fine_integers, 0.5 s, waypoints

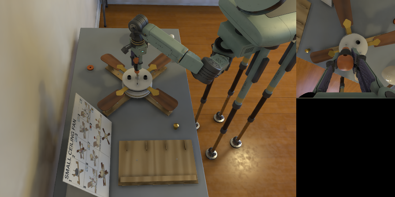R 698 -80 1052, 0 0 -100, 16 -99 0, 31. Base. Camera 1072 824 2042, -27 -54 -79, -92 39 5
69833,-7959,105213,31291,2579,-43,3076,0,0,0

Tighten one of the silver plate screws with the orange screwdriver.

69833,-8303,105104,30560,-7175,21,2547,-2,6,1
